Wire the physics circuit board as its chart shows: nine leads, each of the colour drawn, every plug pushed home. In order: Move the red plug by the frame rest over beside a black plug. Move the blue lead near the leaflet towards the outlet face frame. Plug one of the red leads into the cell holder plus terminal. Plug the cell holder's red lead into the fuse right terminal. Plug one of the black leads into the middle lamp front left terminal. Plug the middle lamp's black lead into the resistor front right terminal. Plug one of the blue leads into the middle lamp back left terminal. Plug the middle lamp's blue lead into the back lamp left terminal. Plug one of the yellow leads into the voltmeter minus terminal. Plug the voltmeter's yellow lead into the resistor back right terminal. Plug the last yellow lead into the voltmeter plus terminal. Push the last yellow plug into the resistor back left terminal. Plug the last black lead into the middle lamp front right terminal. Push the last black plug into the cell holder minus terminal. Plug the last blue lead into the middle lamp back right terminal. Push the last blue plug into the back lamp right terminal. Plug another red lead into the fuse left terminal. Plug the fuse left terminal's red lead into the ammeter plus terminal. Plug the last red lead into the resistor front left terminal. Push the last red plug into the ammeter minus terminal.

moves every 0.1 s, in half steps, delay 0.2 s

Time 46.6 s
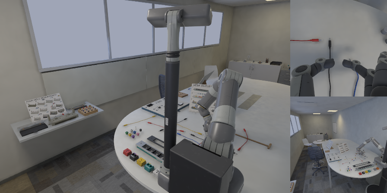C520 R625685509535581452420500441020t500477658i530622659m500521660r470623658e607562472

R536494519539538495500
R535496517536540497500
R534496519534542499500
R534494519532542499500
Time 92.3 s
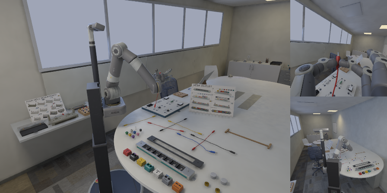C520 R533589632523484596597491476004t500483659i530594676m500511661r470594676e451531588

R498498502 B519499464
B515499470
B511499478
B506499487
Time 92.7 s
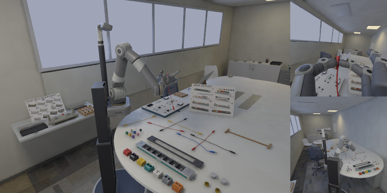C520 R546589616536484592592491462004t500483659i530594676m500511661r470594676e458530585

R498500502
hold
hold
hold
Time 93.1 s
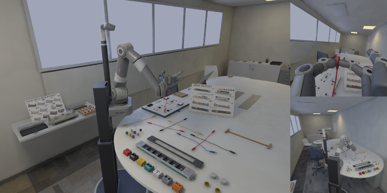C520 R549589612540484590590491458004t500483659i530594676m500511661r470594676e460530584

hold
hold
hold
hold
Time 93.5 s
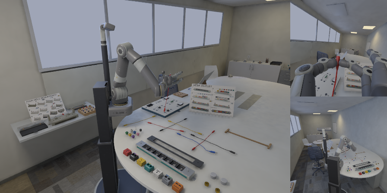C520 R549589612540484590590491458004t500483659i530594676m500511661r470594676e460530584

hold
hold
Rm500488493
hold
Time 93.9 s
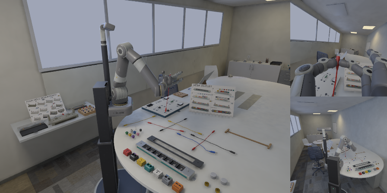C520 R549589611541484590590491458004t500483659i530594676m500511661r470594676e460530584

hold
hold
hold
hold
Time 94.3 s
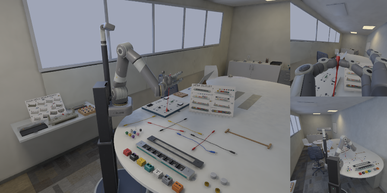C520 R549589612541484590590491458004t500484659i530594676m500511661r470594676e460530584

hold
hold
hold
hold
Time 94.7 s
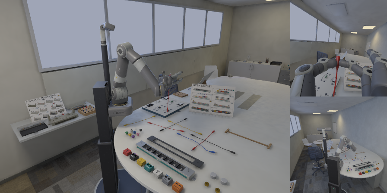C520 R549589612541484590590491458004t500484659i530594676m500511661r470594676e460530584

hold
hold
hold
hold
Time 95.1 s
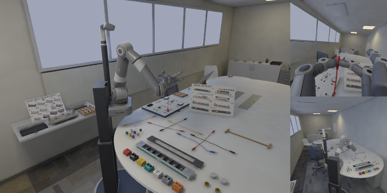C520 R549589612541484590590491458004t500484659i530594676m500511661r470594676e460530584

hold
hold
hold
hold
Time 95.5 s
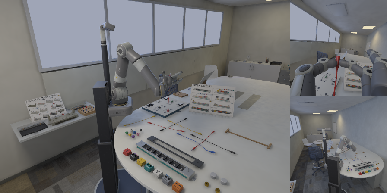C520 R549589612541484590590491458004t500484659i530594676m500511661r470594676e460530584

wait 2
R500498500
R498496500
R496498502498498502500
R493502505497496506500
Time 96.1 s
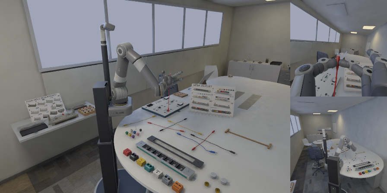C520 R549589612540484590590491458004t500484659i530594676m500511661r470594676e460530584

R487506509495494510500
R481508512493492511500
R474512516491488515500t500509495m500487492
R470516519490484519500t500510494i500501500m500484490
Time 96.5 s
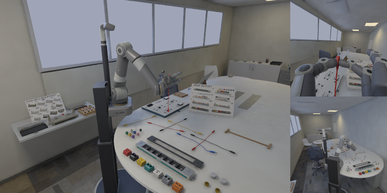C520 R547590613538489592592495461004t500484659i530594676m500511661r470594676e459530586

R466520523488482523500t500512493m500482489
R459524529486482527500t500513492m500480487
R451530534481480528500t500514491m500478485
R446534537479476532500t500516490m500476483
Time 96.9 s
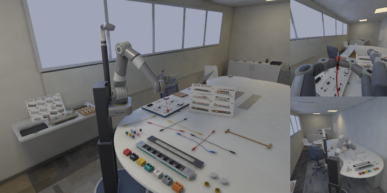C520 R539594618528502596596507472004t500484659i530595676m500511661r470594676e457528590

R442536539479476534500
R440536541477476532500
R438534545473478532500
R438534547469480529500
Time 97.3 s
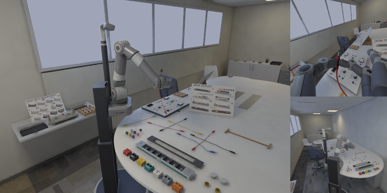C520 R526602626508522597595528485004t500484659i530595676m500511661r470594676e454526597

R436536546465482527500
R438534545464484523500
R438532543462486521500
R438532545458488516500
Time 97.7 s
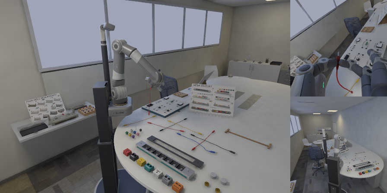C520 R512611636488544589588546489004t500484659i530595676m500511661r470594676e447525608

R440534545455488512500e436510587
R444532543455490510500e433516574
R463524531465494507500e443510529
R480516516478496502500e459502486
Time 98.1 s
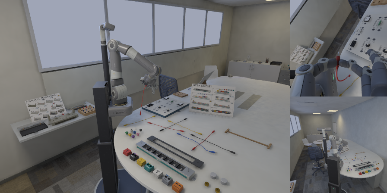C520 R497619646474568569583552480004t500484659i530595676m500511661r470594676e435526625

R487512509484498501500e471498467
R487512511486498501500e473498463
R486512517484498501500e479500464
R486512517482498500500t500513491i500497501m500480487r500498501e481500466
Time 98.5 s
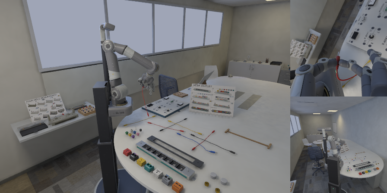C520 R493623649471579555583549473004t500484659i530595676m500511661r470594676e425527626

R489516515480498498500t500509494i500495502m500485491r500494503e485498465
R488520517476498498500t500508495i500496501m500488493r500496502e491500469
R486522521474496498500t500509494i500499500m500487492r500499500e496500482
R488522525470496497500t500510493i500502499m500484490r500503499e503500490
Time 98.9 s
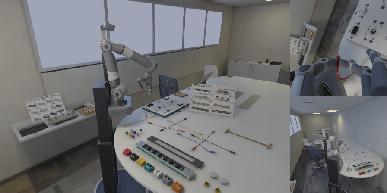C520 R490627653470586542583545467004t500484659i530592678m500511661r470591677e421527618

R489532531460498496500t500508495m500488493
R493542537452496494500
R499546538451496492500t500509494i500502499m500486491
R505546537453496490500t500511493m500483489r500501500
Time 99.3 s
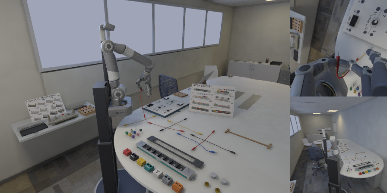C520 R487634658471595515585533459004t500484659i530593677m500511661r470593677e423526615

R511544533459496490500t500513492m500480487
R517540534467498491500t500514491m500478485
R519540534470498493500t500516489m500476483e628518525
R521542536472498494500e617528543
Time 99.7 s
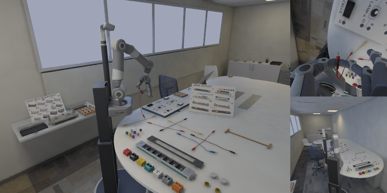C520 R489644666477595481588512454004t500484659i530594676m500511661r470595677e444525617

R525544540475496492500e605538556
R528544543476496494500e599546563
R534548549478498494500
R539554558480498494500
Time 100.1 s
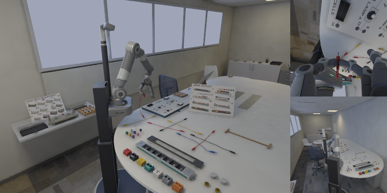C520 R494653674482590460589498455004t500484659i530594676m500511661r470595677e471531626

R542558564482498494500
R544558564486498495500
R545552562492498497500
R543546558
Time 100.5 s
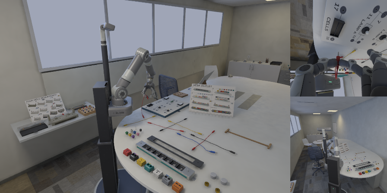C520 R503666687486583447589487457004t500484659i530594676m500511661r470595677e491546645

R537540554500500498500
R534534547
R529526539
R524522528
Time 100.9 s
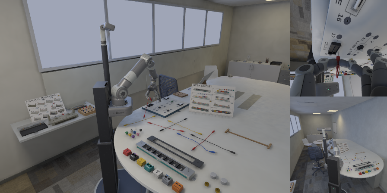C520 R512676700487582444589485458004t500484659i530594676m500511661r470595677e499562660

R514516519t500515490m500477484
R509510511t500512492i500498501m500482488r500499500
R505504507t500508494i500496502m500487492r500498501
Rt500508495i500498501m500488493r500498500
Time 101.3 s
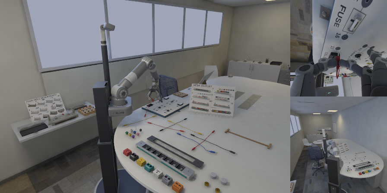C520 R517681706487582444589485458004t500484659i530594676m500511661r470595677e501569666

Rr500499500
R500500498i500502499r500501499
hold
hold
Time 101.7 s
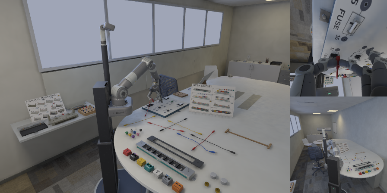C520 R517681707487582444589485458004t500484659i530592677m500511661r470592677e501570666

R496508496
R493518491
R495516491e510508497
R499510494
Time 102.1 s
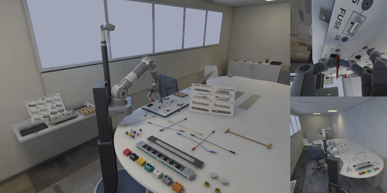C520 R517682706487582444589485458004t500484659i530594677m500511661r470594676e501570666

R501506494
R498504498
R498504500
R498504500
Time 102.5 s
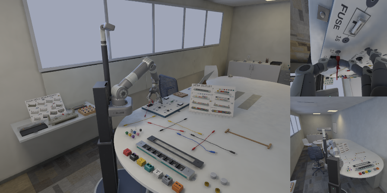C520 R516685705487582444589485458004t500484659i530594677m500511661r470594676e502571665

R500502500
hold
Ri500501500m500487492r500501500
Rm500488493
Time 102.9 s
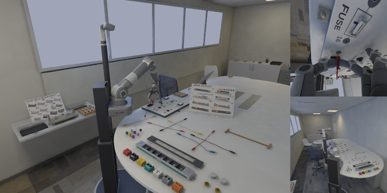C520 R516685705487582444589485458004t500484659i530594677m500511661r470594676e503572665

hold
Rm500487492
Rm500488493
hold
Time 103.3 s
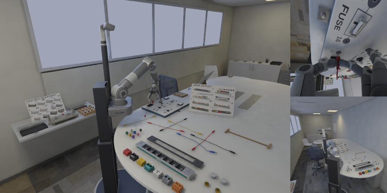C520 R516685705487582444589485458004t500484659i530595676m500511661r470595676e503572666

Rm500487492
Rm500488493
hold
R502500500m500487492
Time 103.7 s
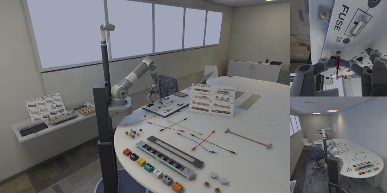C520 R516685705487582444589485458004t500484659i530595676m500511661r470595676e503572666

R506502503
R508502505
R510500505
R510504505t500510494m500484490
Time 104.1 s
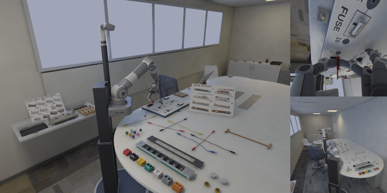C520 R517685705487582444589485458004t500484659i530595676m500511661r470595676e503572666

R506506501t500508495i500499500m500486492r500499500
R502510498t500510494m500484490
R502512498t500511493m500482488
R502512498t500513492i500501500m500479486
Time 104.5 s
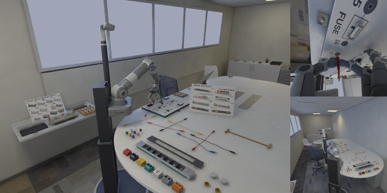C520 R518686706487582444589485458004t500484658i530594677m500511661r470594676e503573667

R502510498t500514491m500477484r500501500
Rt500515490m500475482
R502506498
hold
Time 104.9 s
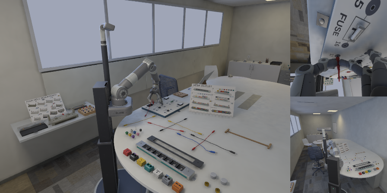C520 R518687706487582444589485458004t500484658i530595676m500511661r470594676e503574667

hold
hold
hold
hold
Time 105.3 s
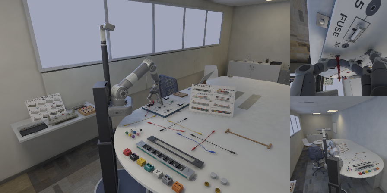C520 R518687706487582444589485458004t500484658i530595677m500511661r470595676e503574667

hold
hold
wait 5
R502502498t500509495m500484490
R502498498502500498500t500502499m500497498
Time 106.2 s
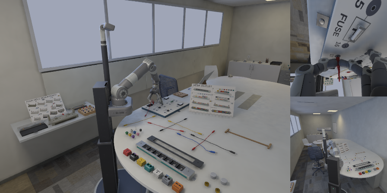C520 R518687706487582444589485458003t500484658i530595676m500511661r470595676e503574667

R502492496521498492500t500499500m500501500
R503484494539498485500t500497500m500503500
R499478490548498482500t500496500m500504500
R497480490548498482500t500493500i500506497m500509500r500505497
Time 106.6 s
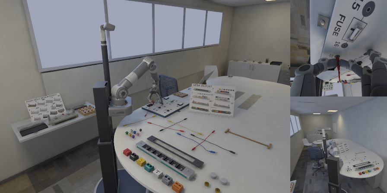C520 R518687706491588453589486457004t500484658i530595677m500511661r470595676e503570663

R497488492548498482500t500493500i500517491m500507499r500517491e476426406
R497496492546498484500t500506499i500529481m500494499r500529481
R497498492529500491500t500508500i500524483m500494500r500525483
Rt500508500m500495500
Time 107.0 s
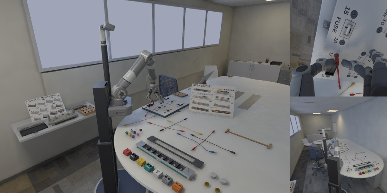C520 R518684705505599487588489455018t500477658i530605672m500518660r470604672e499552643

R500500504504500500500t500501500m500495500
Rm500499499
R500500496500500500500t500503497i500498502m500493496r500499501
Rt500507495i500493506m500490493r500495504
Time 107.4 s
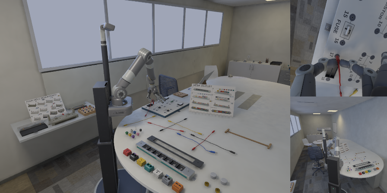C520 R518684705508600496588491454005t500483659i530624657m500512661r470624657e496547637

Rt500510494m500485491r500492507
Ri500492506r500492506
R502502498i500492506r500492506
R502504498t500510494i500492506r500492506
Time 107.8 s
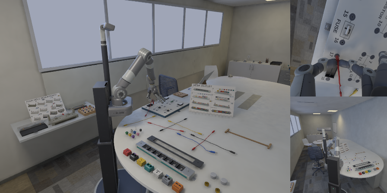C520 R518684705508600496588491454004t500483658i530618662m500511660r470619662e496547637

R500508500i500492505r500492505
R500510500i500492505r500492505
R502514498i500492505r500492505
R502516498t500510495i500492505r500492505
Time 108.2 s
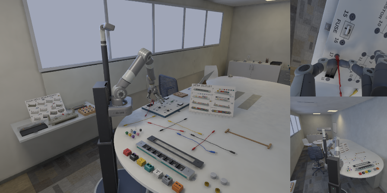C520 R518684705508600496588491454004t500483658i530609669m500511660r470609669e497547637

R502518498i500492504r500492504
R500522498
R500522498
R502520500i500496501r500496501
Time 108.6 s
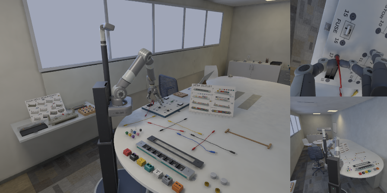C520 R518685705508600496588491454005t500483657i530599674m500512659r470600674e497548638

hold
hold
R502510498t500509496i500502499m500486494r500502499
R502504498t500504498i500515493m500494497r500514493
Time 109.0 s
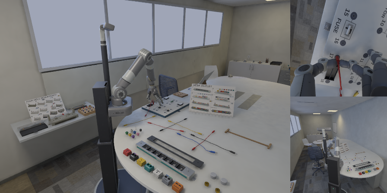C520 R518686705508600496588491454005t500483657i530595676m500512659r470595676e497549638

R504500502t500496500i500519490m500505500r500519490
R507496509t500494501i500522486m500509501r500523486
R512490521t500493501i500516489m500511501r500518487
R515484531t500495501i500513490m500507502r500512490
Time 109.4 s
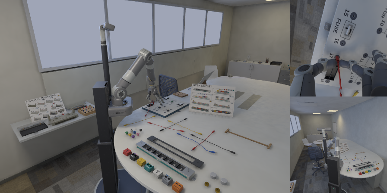C520 R518686705508600496588491454007t500482657i530609669m500512659r470609669e497548638

R519478538t500498500m500503500
R519472536
R507466511500498500500
R493462483498494502500
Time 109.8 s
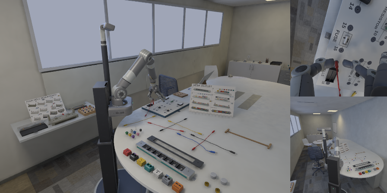C520 R522682712508600496588491454021t500477658i530624657m500521660r470624657e498550641

R485456469494478503500e487476467
R483454464489460507500
R487460469487452509500
R488464473487450511500
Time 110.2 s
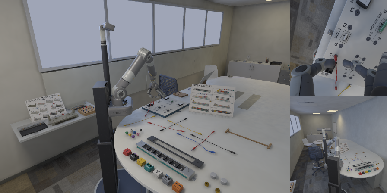C520 R520673709507600494593491465021t500477658i530625657m500521660r470625657e496546637

R488468473487450513500
R488472473487450513500
R488476475487448515500
R488480475486448517500e509504491
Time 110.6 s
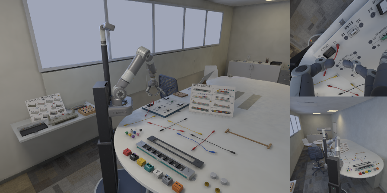C520 R517665702503599486600498504021t500477658i530625657m500521660r470625657e493543632

R488484475488450517500e511506491
R488486473488450517500e509504493
R486486473488448519500
R486490473490448519500
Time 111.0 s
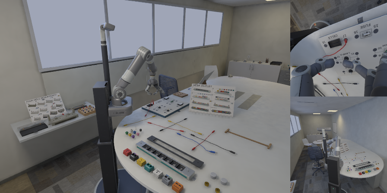C520 R515660696498597478590512543021t500477658i530625657m500521660r470625657e494543629

R488494473490450521500
R489494471490450523500
R488496473492450523500
R486500473494452524500
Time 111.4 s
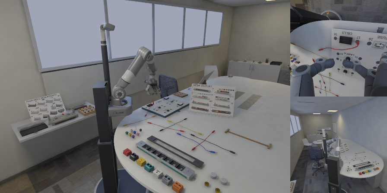C520 R511658690494595469563528573021t500477658i530625657m500521660r470625657e495544628

R486502473494452526500e519514494
R488504473494452526500e520516496
R488506473494452526500e518514500
R488508473494452528500
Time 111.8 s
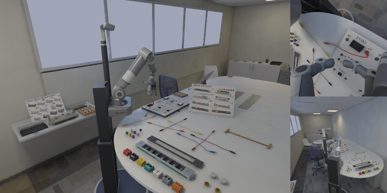C520 R509658684489592462524540588021t500477658i530625657m500521660r470625657e498545626

R486508473495454530500
R488512473495454530500
R488514473497454530500
R488516475497456532500
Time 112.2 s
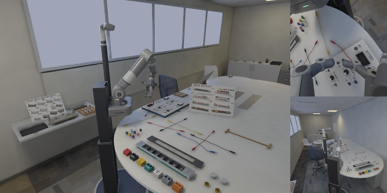C520 R506660677485587454481543588021t500477658i530625657m500521660r470625657e502548625

R488518475497456534500
R488520475497456534500
R488524475499458534500e528528502
R488526475499460534500e528530500
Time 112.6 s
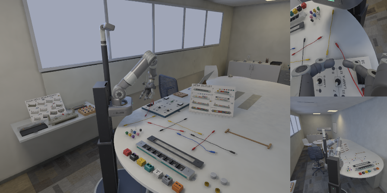C520 R503663671481582446442535574021t500477658i530625657m500521660r470625657e506552626

R488528475499460534500e526530504
R488532475501460536500
R486536473501462536500
R487540471501466534500
